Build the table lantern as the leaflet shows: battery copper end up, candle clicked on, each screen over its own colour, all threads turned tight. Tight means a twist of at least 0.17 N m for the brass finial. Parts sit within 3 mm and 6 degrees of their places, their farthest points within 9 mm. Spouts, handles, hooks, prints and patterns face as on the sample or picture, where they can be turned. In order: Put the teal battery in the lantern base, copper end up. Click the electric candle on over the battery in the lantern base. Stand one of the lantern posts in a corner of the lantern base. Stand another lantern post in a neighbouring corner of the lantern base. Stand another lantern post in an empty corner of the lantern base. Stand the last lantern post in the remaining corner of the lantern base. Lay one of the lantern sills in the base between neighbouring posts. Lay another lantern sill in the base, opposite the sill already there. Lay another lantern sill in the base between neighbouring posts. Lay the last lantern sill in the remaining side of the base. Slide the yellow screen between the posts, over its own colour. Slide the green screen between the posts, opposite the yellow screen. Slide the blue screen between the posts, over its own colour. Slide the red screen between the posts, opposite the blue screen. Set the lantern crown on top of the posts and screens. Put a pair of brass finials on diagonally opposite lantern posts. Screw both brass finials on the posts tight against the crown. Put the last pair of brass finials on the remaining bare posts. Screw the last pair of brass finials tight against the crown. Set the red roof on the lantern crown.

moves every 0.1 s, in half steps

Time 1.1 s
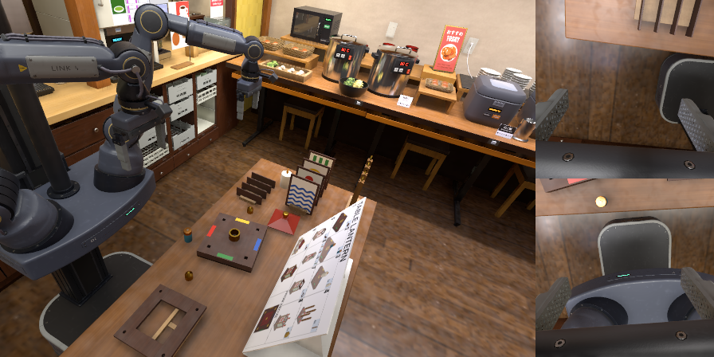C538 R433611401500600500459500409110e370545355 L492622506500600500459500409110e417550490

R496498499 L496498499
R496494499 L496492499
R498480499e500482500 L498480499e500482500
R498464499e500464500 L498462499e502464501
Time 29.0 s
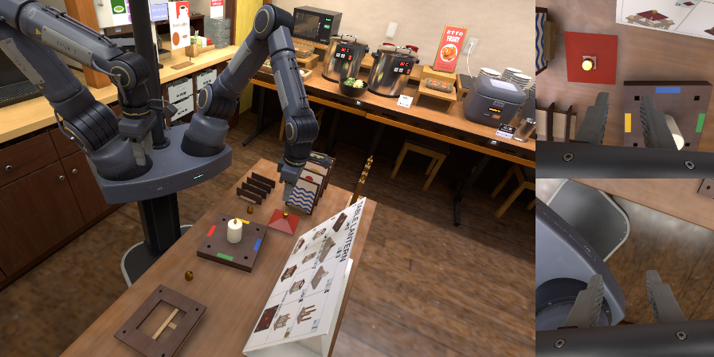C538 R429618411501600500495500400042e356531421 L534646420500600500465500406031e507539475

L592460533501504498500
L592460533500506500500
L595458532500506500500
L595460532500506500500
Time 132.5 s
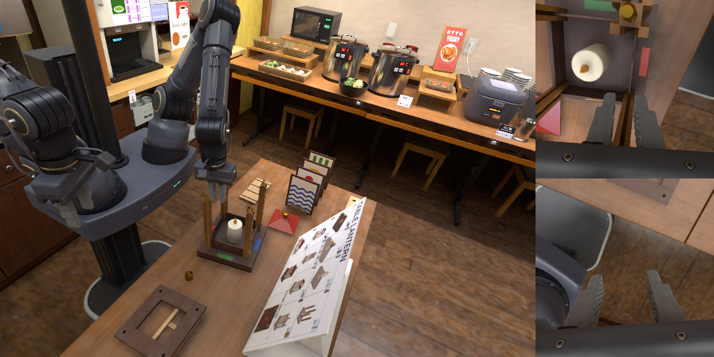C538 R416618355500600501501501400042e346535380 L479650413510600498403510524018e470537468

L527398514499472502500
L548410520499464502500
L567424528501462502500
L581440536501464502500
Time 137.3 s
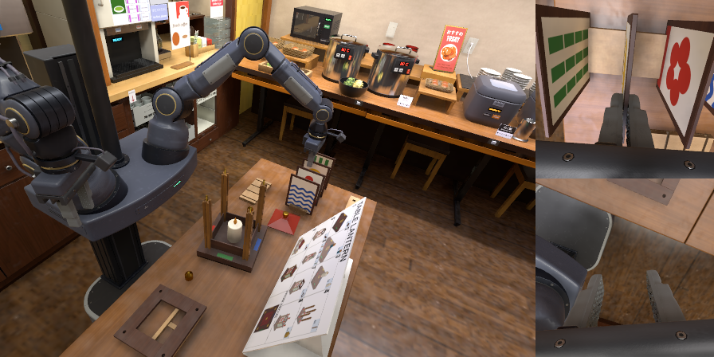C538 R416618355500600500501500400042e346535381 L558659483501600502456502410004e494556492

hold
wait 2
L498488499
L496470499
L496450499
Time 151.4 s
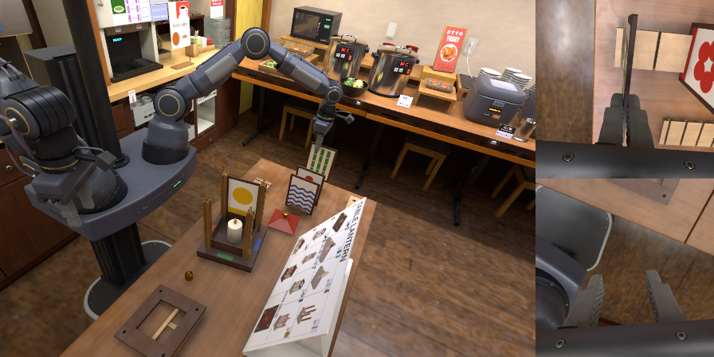C538 R416618355500600500501500400042e346535381 L565646497499600498457497410004e494559501

L471408463
L462402452500496500500
L459404448
L457406446500496500500
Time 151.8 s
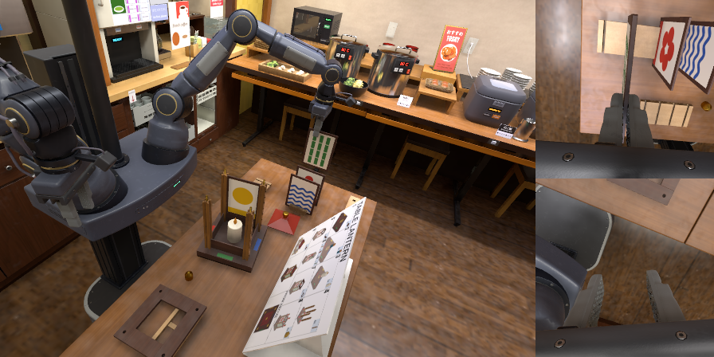C538 R416618355500600500501500400042e346535380 L557626487499600498459498409004e484547499

L456408444
L455412441500496500500
L451418438499496502500
L447428431499496502500
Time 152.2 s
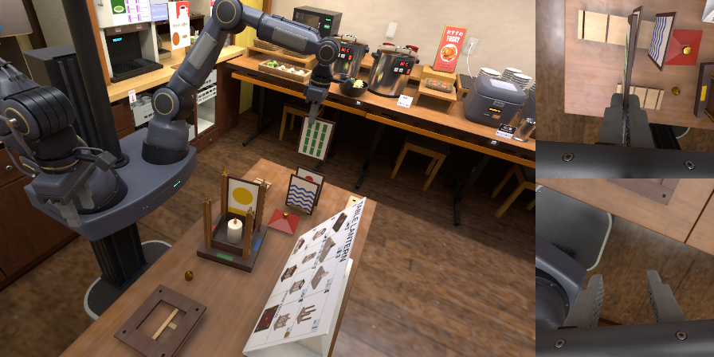C538 R416618355500600500501500400042e346535380 L547608474499600498462498408004e474539497

L443440425
L437450417500496500500
L433458414
L433466414500496500500
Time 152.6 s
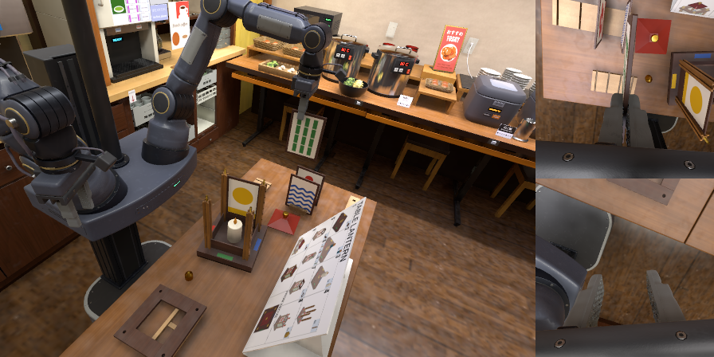C538 R416618355500600500501500400042e346535380 L534598456500600498464498407004e466535495

L432470412
L432476412500498500500
L432480412500496500500
L431484407500496500500
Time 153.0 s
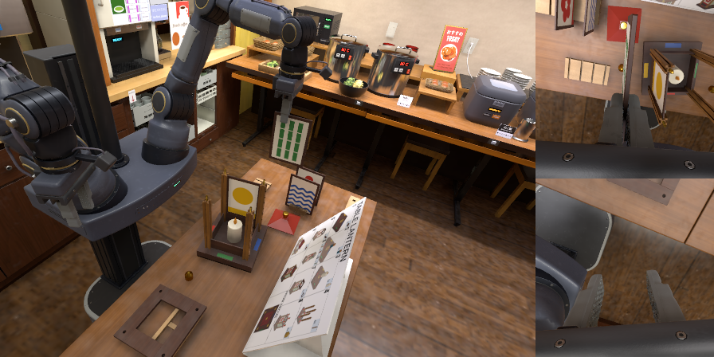C538 R416618355500600500501501400042e346535380 L520593437500600499467499406004e462532491

L432488412
L432490410500496500500
L431492409
L429494409500496500500
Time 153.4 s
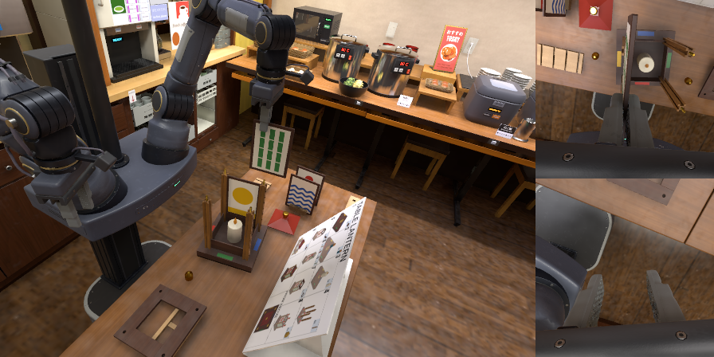C538 R416618355500600500501500400042e346535380 L505592417500600500469500405004e462532484

L431496409
L432500410499496502500
L432500410
L432502412500496500500
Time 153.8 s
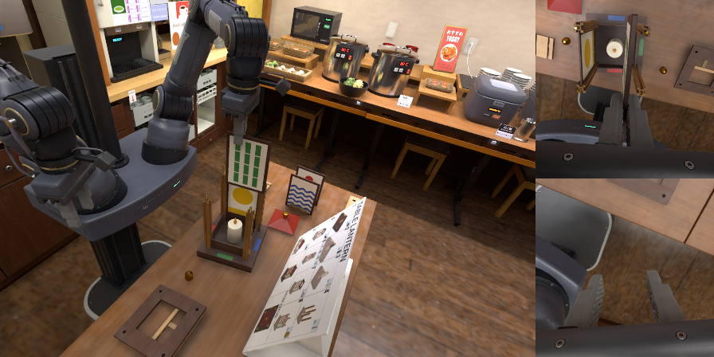C538 R416618355500600501501501400042e346535380 L490592397500600500471500404004e462533472

L431502413
L435504417498498499500
L439504422498498499500
L455502441
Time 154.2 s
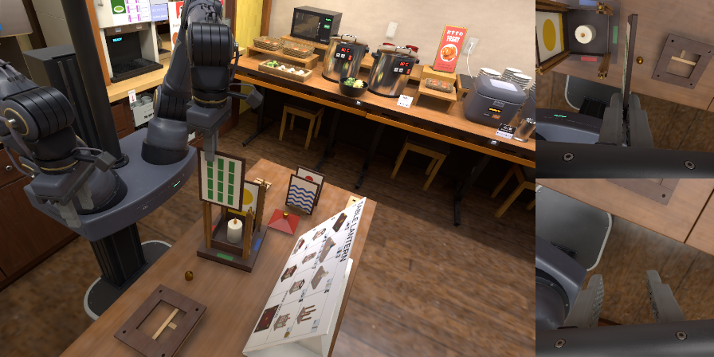C538 R416618355500600501501501400042e346535380 L477593380500600500473500404004e460535458

L468502460500498500500
L484500483
L495500496
L499498504
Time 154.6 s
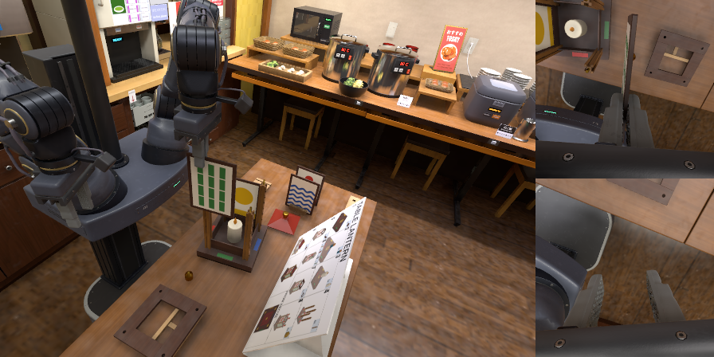C538 R416618355500600501501501400042e346535380 L474593375500600500474500403004e459537452

hold
L499498504
hold
L501500504
L500500506
L500498506
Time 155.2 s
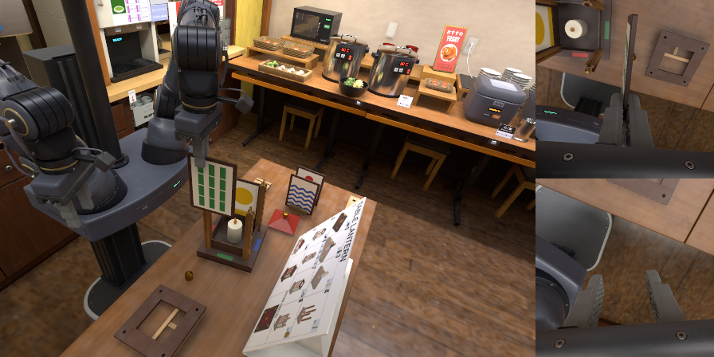C538 R416618355500600501501501400042e346535380 L474593376500600500474500403004e459537453

hold
hold
hold
L506502516e510498515
L513504533500498500500
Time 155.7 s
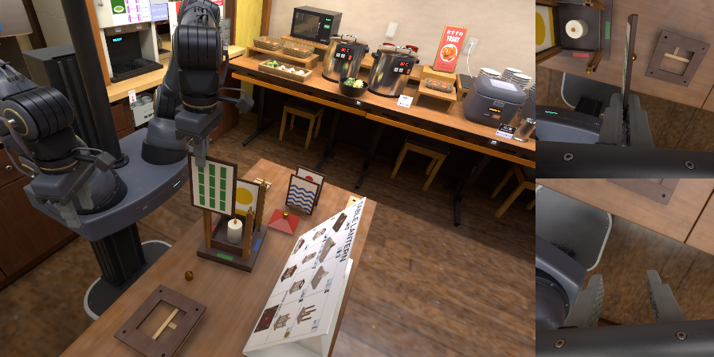C538 R416618354500600501501501400042e346535380 L475593377500600500474500403004e460536454

L524508553500496500500
L529510565500496500500
L526510562500496500500
L520510547
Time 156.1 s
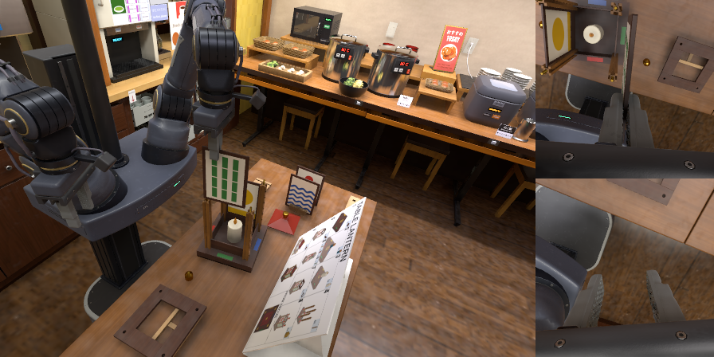C538 R416618355500600501501501400042e346535380 L480596388500600500477500403004e461534464

L512514531
L506518514
L502524507
L499524504
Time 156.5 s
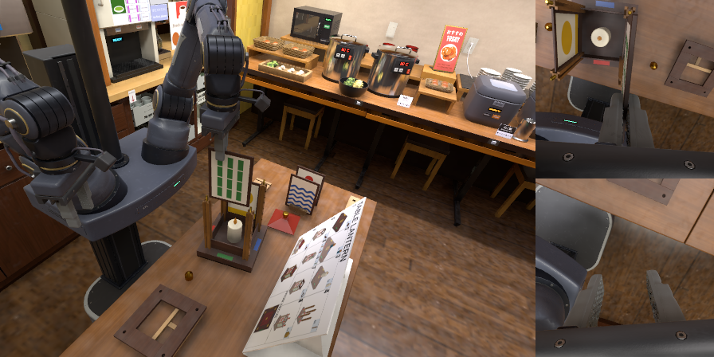C538 R416618355500600501501501400042e346535380 L483600392500600500477500403004e462533467

L497514503
L498504501
hold
hold
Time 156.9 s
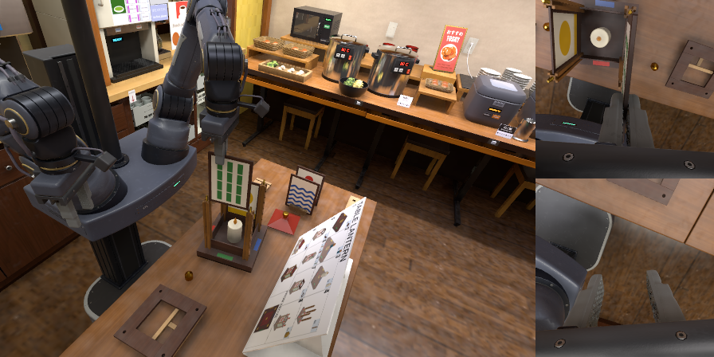C538 R416618355500600501501501400042e346535380 L482602392500600500477500403004e462533467

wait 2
L499506502
L499514502
L499524504
L499530504
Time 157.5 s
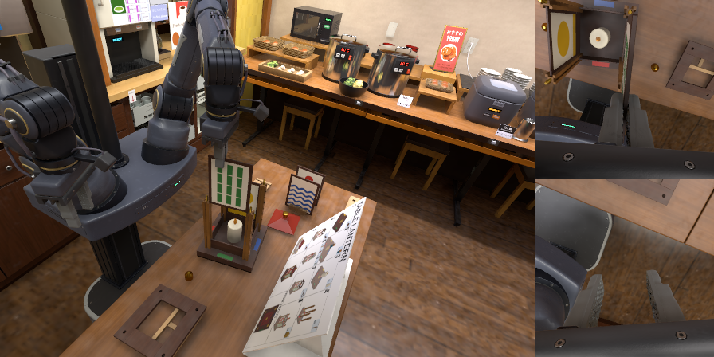C538 R416618355500600501501501400042e346535380 L482605392500600500477500403004e462534467

L499540504
L499546504
L499550504498502501500
L499552504
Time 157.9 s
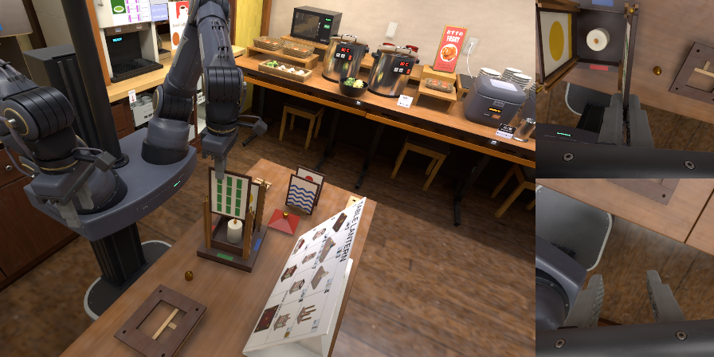C538 R416618355500600501501501400042e346535380 L482615392500600500477500403004e464535465

L499552504
L499552504
L499552504500502500500
L499552504
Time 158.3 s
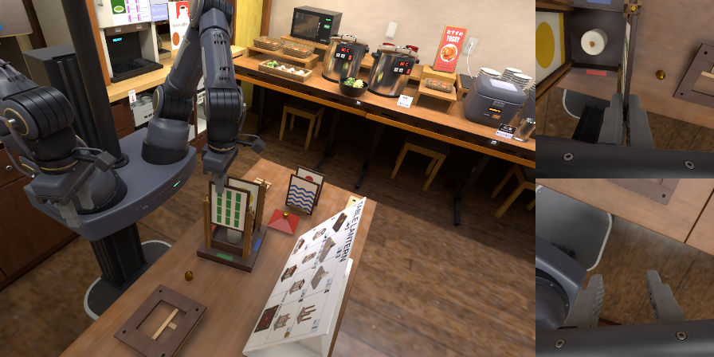C538 R416618355500600501501501400042e346535380 L482626393499600500476499403004e466536463

L499552504
L499550502
L499546502501502498500
L499542504
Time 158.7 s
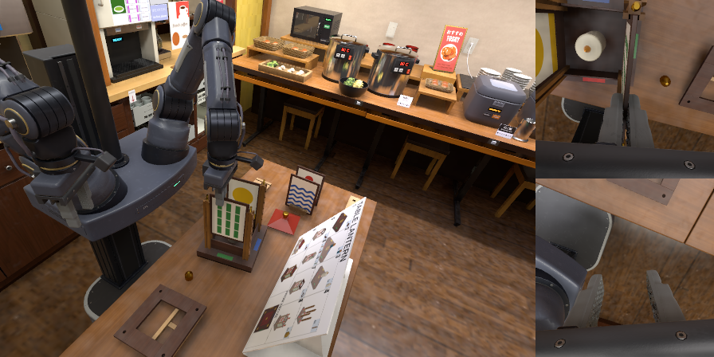C538 R416618355500600501501501400042e346535380 L483637393499600500475500403004e468539459

L497530503
L497522503
hold
L499502502
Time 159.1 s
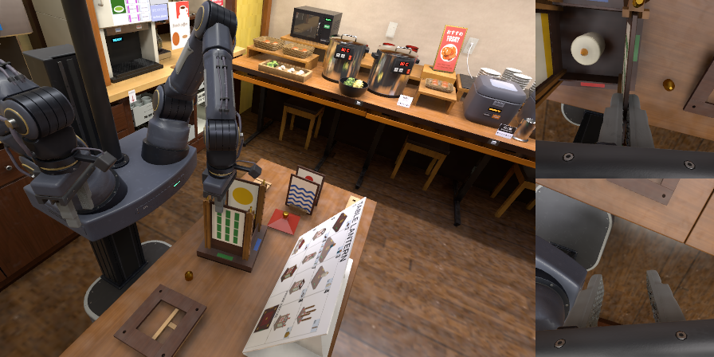C538 R416618355500600501501501400042e346535380 L482643393500600500474500403004e469540456

hold
hold
L499496502500500500514
hold
hold
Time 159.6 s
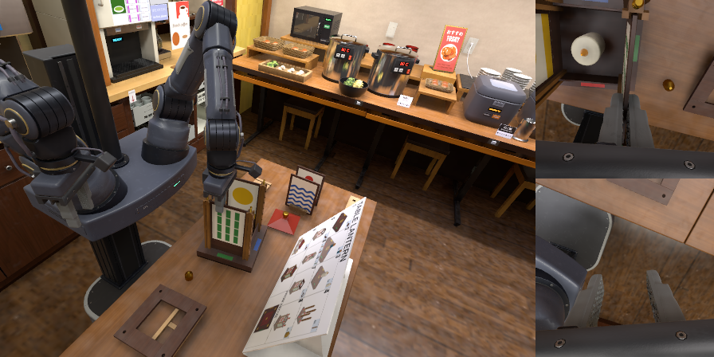C538 R416618355500600501501501400042e346535380 L483643393500600500474500403004e469540456

hold
hold
L499494502
L499478504
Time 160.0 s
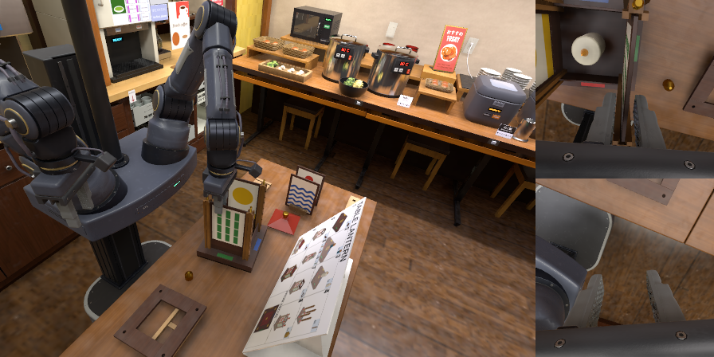C538 R416618355500600501501501400042e346535380 L483642393500600500474500403018e469540457

L499460504
L502444507
L512436516500502500500
L533436537500506500500
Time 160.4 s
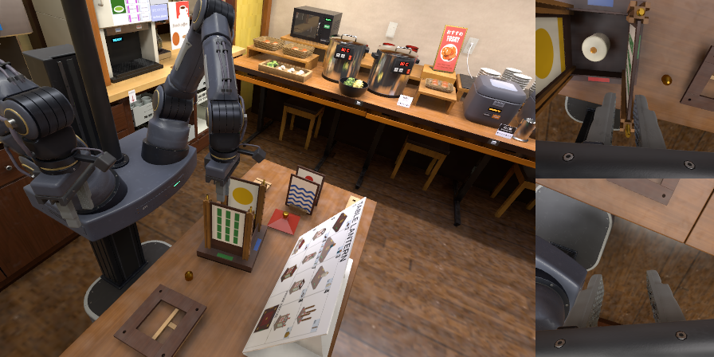C538 R416619355500600501501501400042e346535380 L485630395500600500473500404018e467537462

L554444559500506500500
L566464573500506500500
L575480580502506501500
L578496583502508499500
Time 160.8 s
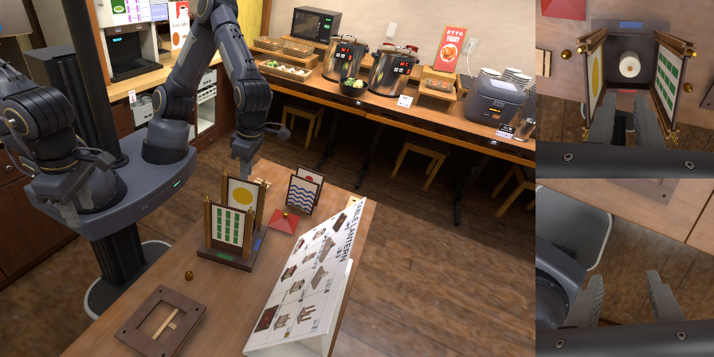C538 R416618355500600501501501400042e346535380 L500623410500600500469500405018e468535474

L576508582501508498500
L576514582501506498500
L578518583502506499500
L577520580502506501500
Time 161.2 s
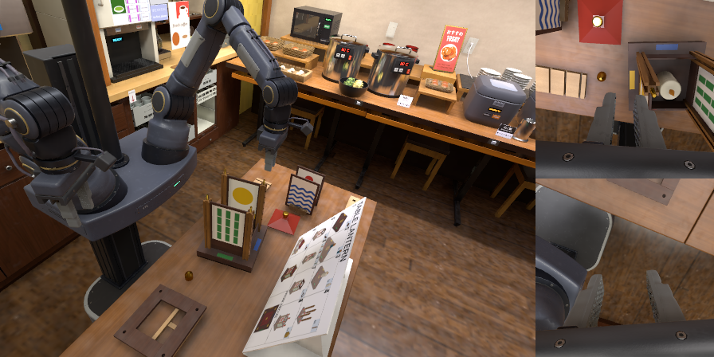C538 R416618355500600501501501400042e346535380 L517627428500600501464501407018e471536482

L575522580500506500500
L575522580501508498500e528518527
L575524578502508499500
L572524575501506498500
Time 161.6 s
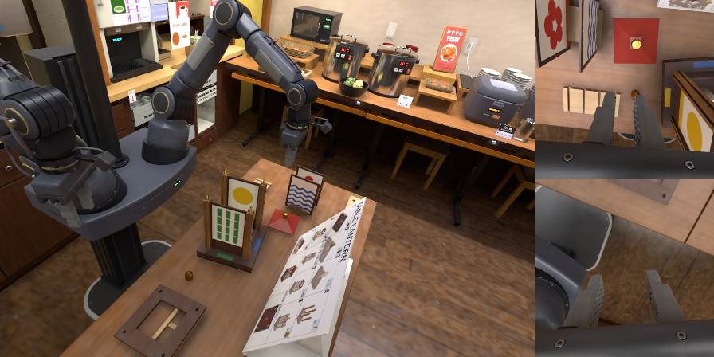C538 R416618355500600501501501400042e346535380 L533632444500600502459502409018e477540487

L567522571501506498500
L550518556
L533512539501502498500
L517504520501502498500
